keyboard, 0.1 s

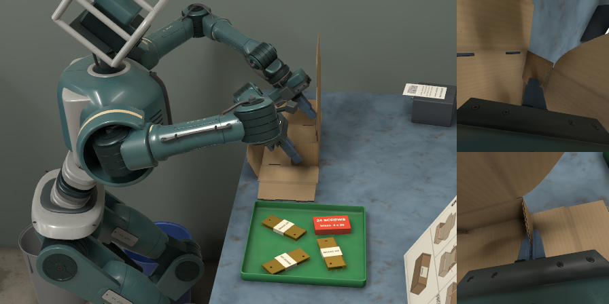R 137 1012 1687, 58 81 -8, -14 0 -99, 2. L 191 977 1858, 62 76 -19, 74 -65 -17, 0. Base. Camera 1040, -2 51 86, 100 4 0

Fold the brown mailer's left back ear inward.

R> x2 L> a10 r8 w7 k2 j4
